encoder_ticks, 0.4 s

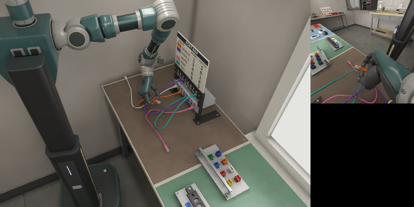R joints -10 99 -57 112 -84 73 70, 25 -464 983, -46 -43 -78, -70 71 2, 2, tips 18 34 106, 19 57 108, 7 45 63, -10 43 56, -22 42 51. Torso joints 881. Base. Camera -835 -306 1908, 67 -12 -73, -18 -98 0
1939,3178,1400,3326,1094,2881,2842,2,18,34,106,19,57,108,7,45,63,-10,43,56,-22,42,51,881,0,0,2048

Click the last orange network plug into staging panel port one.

1972,3147,1506,3362,969,3098,2821,0,21,55,93,23,38,95,7,45,62,-10,43,55,-22,42,51,881,0,0,2048
